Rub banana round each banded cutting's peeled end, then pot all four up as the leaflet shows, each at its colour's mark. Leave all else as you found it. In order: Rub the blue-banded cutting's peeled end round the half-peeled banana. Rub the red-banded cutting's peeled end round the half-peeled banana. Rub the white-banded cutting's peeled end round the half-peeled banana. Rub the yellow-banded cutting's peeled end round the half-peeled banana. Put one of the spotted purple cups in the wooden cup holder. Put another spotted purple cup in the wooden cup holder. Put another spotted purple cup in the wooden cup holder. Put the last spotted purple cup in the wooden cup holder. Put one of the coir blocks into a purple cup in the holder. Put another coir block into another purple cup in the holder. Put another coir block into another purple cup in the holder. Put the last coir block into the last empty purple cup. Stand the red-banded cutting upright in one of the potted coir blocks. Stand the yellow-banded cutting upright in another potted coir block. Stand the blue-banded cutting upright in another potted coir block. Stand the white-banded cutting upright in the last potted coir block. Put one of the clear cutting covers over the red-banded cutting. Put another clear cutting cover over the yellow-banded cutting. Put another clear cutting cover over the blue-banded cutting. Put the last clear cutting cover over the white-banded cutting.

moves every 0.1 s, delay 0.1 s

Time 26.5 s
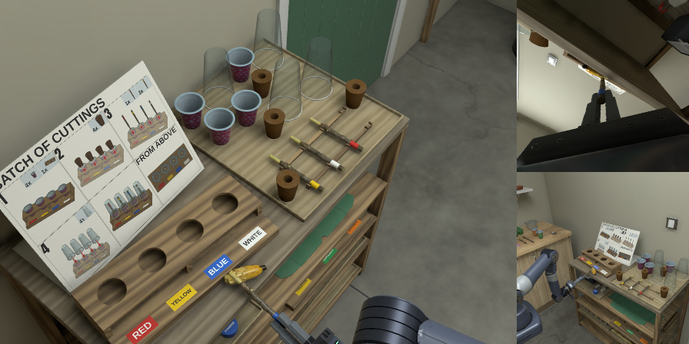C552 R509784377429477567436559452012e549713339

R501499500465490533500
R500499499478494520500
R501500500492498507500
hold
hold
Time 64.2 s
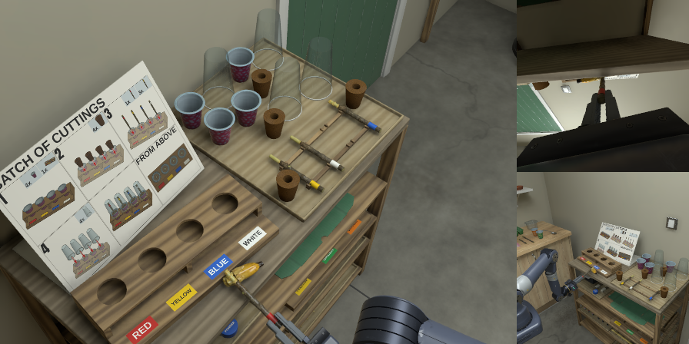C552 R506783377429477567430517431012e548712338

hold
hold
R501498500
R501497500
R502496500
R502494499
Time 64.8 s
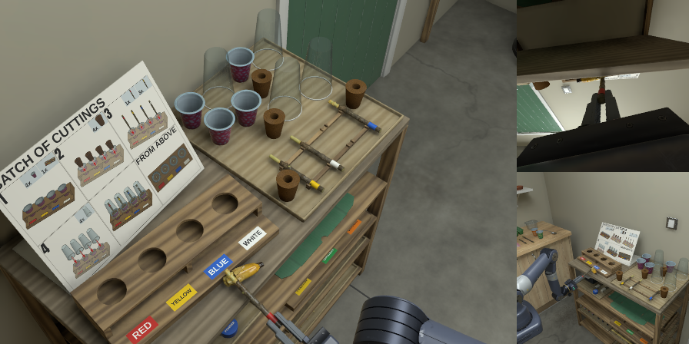C552 R506782377429478567430517431012e549711338

R502491499
R503486498
R504484497
R503489498501500501500
hold
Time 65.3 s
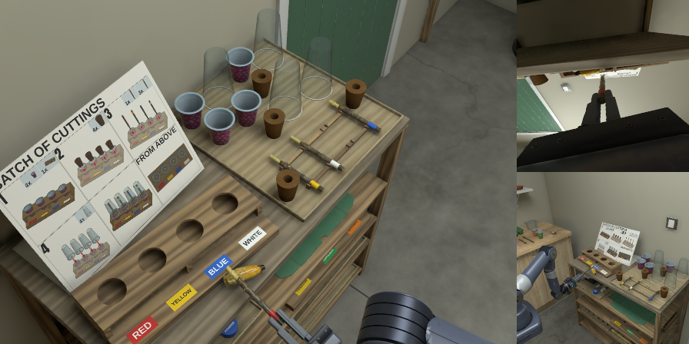C552 R508777376429478567430517431012e550705337

hold
hold
R501500500516505485500
R501500500533510469500
R501501500539512463500
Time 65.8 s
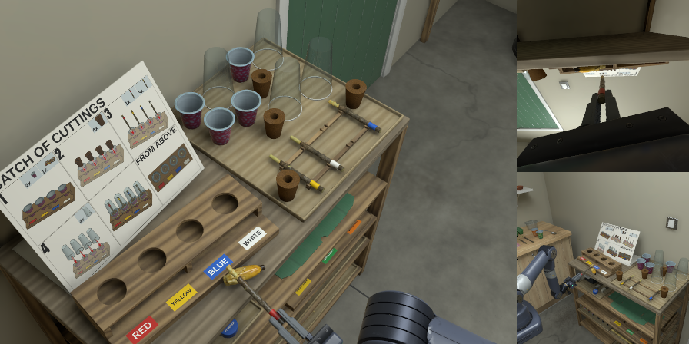C552 R508777376429477567430539440012e549706337

R502501500539512463500
R502501500539512463500
R502501500539512464500
R502502500540512463500
R502502500539512463500
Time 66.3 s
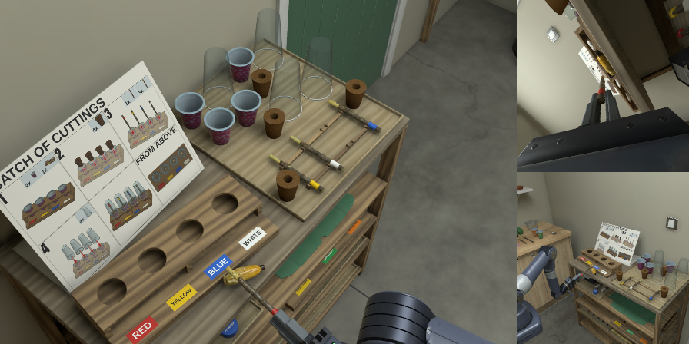C552 R508778376429477567475597507012e549707337

R502501500539513463500
R502501500540513463500
R502501500539512463500
R502501501539512463500
R502501501539512463500
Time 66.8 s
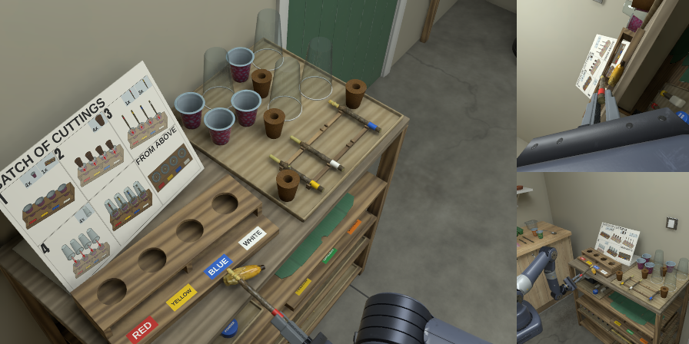C552 R508779376429477567545558568012e549708338

R502501500539512463500
R502500500539513463500
R502500500539513463500
R501501499539512463500
R501501499540512463500
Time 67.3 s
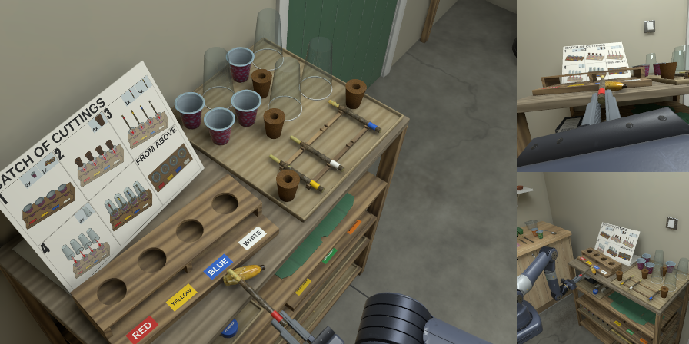C552 R509780376429478567570462561012e549709338

R502500500540512463500
R502500500540512463500
R501500500540513463500
R501501499540513463500
R501501499539512463500
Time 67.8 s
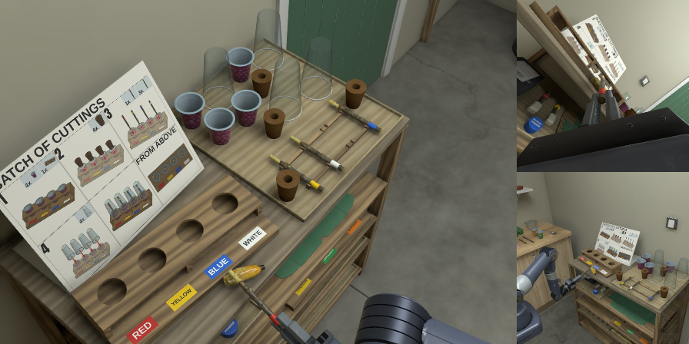C552 R509780376429477567525403493012e549710337

R502501500539512463500
R502501500540512463500
R501501499540513463500
R501501499539513463500
R501501499537511465500
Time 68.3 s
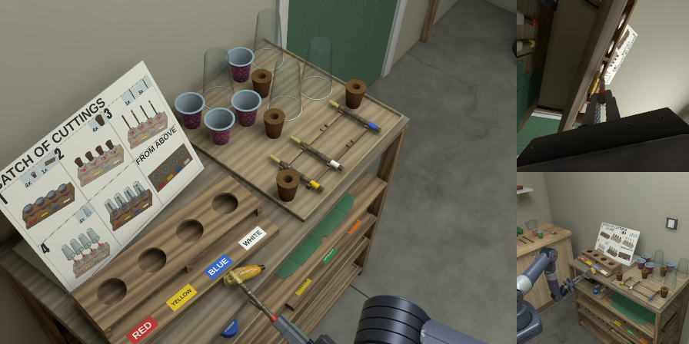C552 R509781376429477567455442433012e548711337

R501500500523506479500
R501499501508502493500
R501499500
hold
hold
